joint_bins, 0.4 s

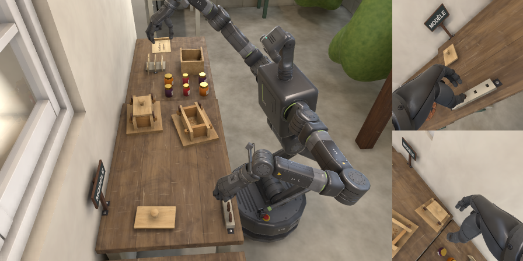R joints 147 33 -95 58 -77 93 -163, 558 -246 423, 0 1 -100, 99 17 0, 69, tips 15 5 125, 24 89 126, 6 89 125, -10 40 66, -21 39 59. L joints 111 91 -86 117 86 -68 18, 442 409 94, 0 -1 -100, -99 15 0, 25, tips 15 -27 124, 24 -67 126, 7 -67 125, -10 -40 66, -21 -39 59. Torso joints 181. Base. Camera 693 1004 1035, -16 -71 -69, -97 23 -1

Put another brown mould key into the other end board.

128 128 128 128 128 128 128 184 128 128 128 128 128 128 128 128 128 128 128 128 128 128 128 125 134 129 119 136 131 108 68 128 128 128 128 128 128 128 128 128 128 128 128 128 128 128 128 128 128 128
